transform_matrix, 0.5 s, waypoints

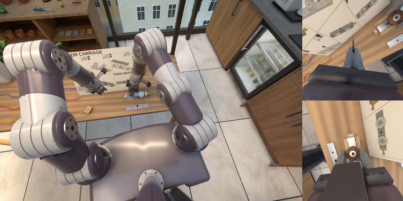R 466 5 74, 7 32 -95, 99 -17 1, 43. L 479 172 152, 34 -1 -94, -79 -55 -28, 4. Camera 4 -15 826, 43 -11 -90, -26 -97 0
right matrix: 0.154 0.986 0.066 0.466 0.933 -0.167 0.318 0.005 0.325 0.012 -0.946 0.074; gripper: 0.043
left matrix: 0.511 -0.789 0.341 0.479 -0.836 -0.548 -0.014 0.172 0.198 -0.278 -0.940 0.152; gripper: 0.004

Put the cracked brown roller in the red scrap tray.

right matrix: 0.662 0.703 0.261 0.437 0.741 -0.667 -0.081 -0.110 0.117 0.247 -0.962 0.089; gripper: 0.033
left matrix: 0.513 -0.790 0.337 0.479 -0.836 -0.548 -0.012 0.172 0.194 -0.275 -0.942 0.152; gripper: 0.000
